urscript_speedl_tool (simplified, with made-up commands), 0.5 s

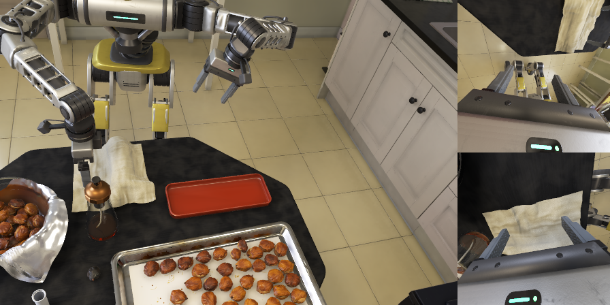R -251 841 691, 0 100 0, -25 1 97, 107. L 58 687 871, -37 93 -4, -92 -38 -9, 79. Camera 893, 11 72 68, 99 -16 0

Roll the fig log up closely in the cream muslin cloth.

right: speedl(in_tool([0.001, -0.006, 0.059, 0.00, 0.00, 0.00]), a=5)
right: rq_move(7)
left: speedl(in_tool([0.000, 0.000, 0.000, 0.00, 0.00, 0.00]), a=5)
left: rq_move(72)
